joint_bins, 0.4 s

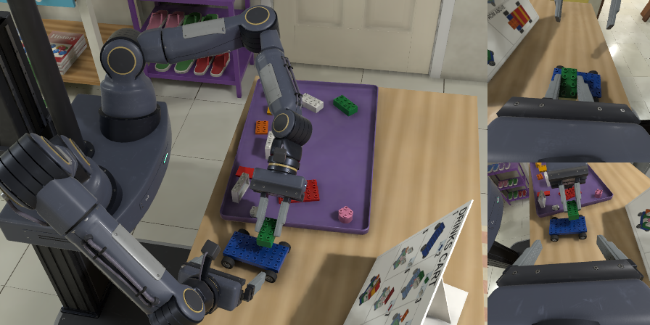R joints 42 32 8 92 31 73 50, 449 -308 120, 15 81 -57, 98 -19 0, 110. L joints 14 79 58 84 -35 36 121, 491 -167 79, -9 -83 -55, -99 11 0, 31. Torso joints 517. Base. Camera 691 -958 1093, -21 68 -71, 97 22 -7

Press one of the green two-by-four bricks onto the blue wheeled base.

128 128 128 128 128 128 128 255 117 141 127 114 129 136 117 0 128 128 128 128
